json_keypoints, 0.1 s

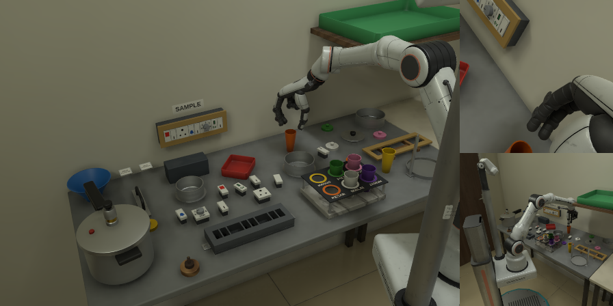R 704 367 123, -2 0 -100, 61 79 -1, 56, tips 21 28 176, 34 105 177, 9 105 178, -14 57 94, -31 55 85. Base. Camera -692 509 842, 85 6 -52, 4 -100 -6
{"arm": {"points": [705.9, 366.3, 243.0, 680.4, 336.4, 123.5, 727.1, 396.6, 122.7], "thumb": [21.0, 27.8, 176.5], "index": [34.2, 105.2, 177.5], "middle": [9.0, 105.1, 177.9], "ring": [-13.7, 57.0, 93.9], "little": [-30.6, 55.1, 84.9]}, "base": [0.0, 0.0, 0.000]}

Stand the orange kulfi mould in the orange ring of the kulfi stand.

{"arm": {"points": [705.0, 367.6, 236.3, 679.9, 338.0, 116.5, 726.6, 398.2, 116.1], "thumb": [21.1, 28.2, 176.5], "middle": [8.9, 104.8, 177.8], "ring": [-13.7, 57.1, 93.5], "little": [-30.3, 55.6, 84.7]}, "base": [-0.1, 0.0, 0.000]}
